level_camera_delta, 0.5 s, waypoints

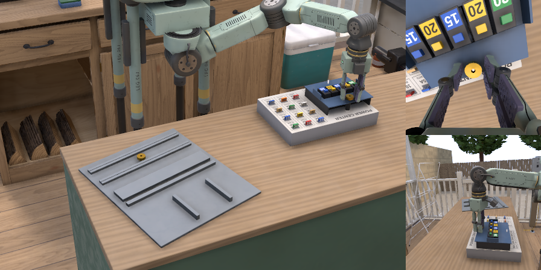R 506 1031 1761, 0 100 0, 100 0 6, 34. Base. Camera 2005, 1 56 83, 100 -2 0

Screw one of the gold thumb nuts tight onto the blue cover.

R500500500500467500466 B500500500
